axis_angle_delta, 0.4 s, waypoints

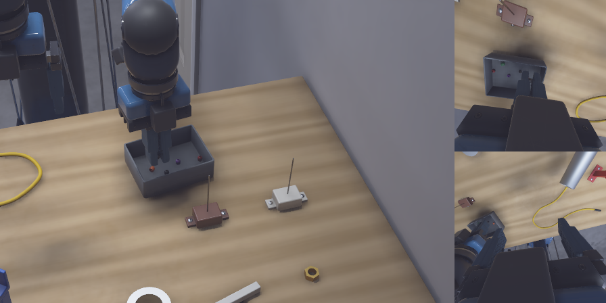R 611 -8 242, 0 0 -100, 0 -100 0, 94. L 562 176 73, 9 2 -100, 22 -97 0, 8. Camera 1355 82 905, -67 17 -72, 20 98 5

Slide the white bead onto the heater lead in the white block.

right position: 0.0 0.0 0.0
left position: 1.0 1.8 1.7; rotation: 0.52 -0.18 -0.83 25.8; gripper: 0.6
